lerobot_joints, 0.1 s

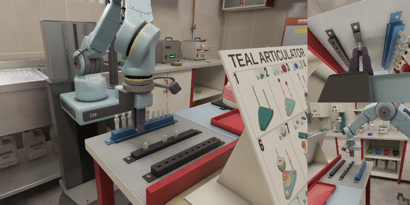R joints -10 47 -34 85 11 68 40, 634 -106 79, 0 0 -100, -100 0 0, 7. Torso joints 531. Base. Camera 997 -347 283, -75 58 -32, 61 79 1
{"j1.pos": -9.8, "j2.pos": 47.0, "j3.pos": -34.4, "j4.pos": 84.6, "j5.pos": 10.6, "j6.pos": 67.7, "j7.pos": 39.8, "grip.pos": 10, "t1.pos": 531.1, "forward.pos": 0.0, "left.pos": 0.0, "turn_left.pos": 0.0}

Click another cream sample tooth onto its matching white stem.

{"j1.pos": -12.4, "j2.pos": 44.0, "j3.pos": -35.3, "j4.pos": 87.5, "j5.pos": 9.6, "j6.pos": 68.0, "j7.pos": 41.0, "grip.pos": 1, "t1.pos": 531.1, "forward.pos": 0.0, "left.pos": 0.0, "turn_left.pos": 0.0}
